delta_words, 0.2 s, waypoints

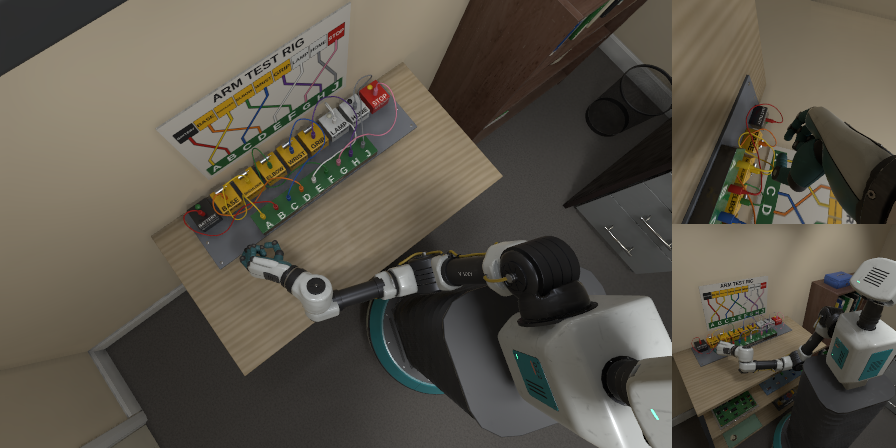R -192 975 140, -28 44 85, -96 -11 -26, 11, tips 17 29 106, 17 66 108, 7 43 72, -10 40 63, -21 40 56. Base. Camera 1096, 1 98 19, 100 -1 0

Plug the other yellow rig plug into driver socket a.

R left 27 up 41 near 104 tipleft 1 open 1t500500500i501501499m499500501r500500502l500500502 B500500500
